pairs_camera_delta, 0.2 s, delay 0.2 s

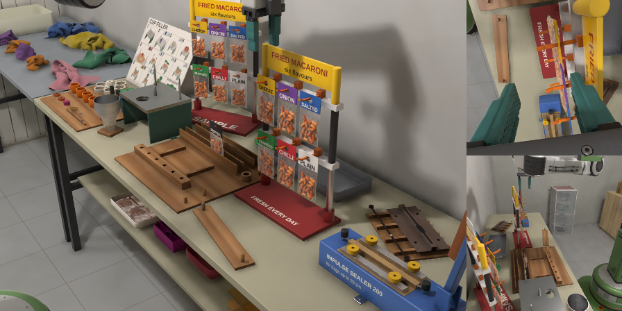R 75 -276 1443, 3 89 46, 79 -30 54, 56. Base. Camera 882, -2 -89 -46

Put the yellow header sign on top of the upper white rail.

position x=-75 y=+50 z=+30 rotation rx=-0.1 ry=-0.1 rz=+0.3 grip=+3 | base forward=+0 left=+0 turn_left=+0.0
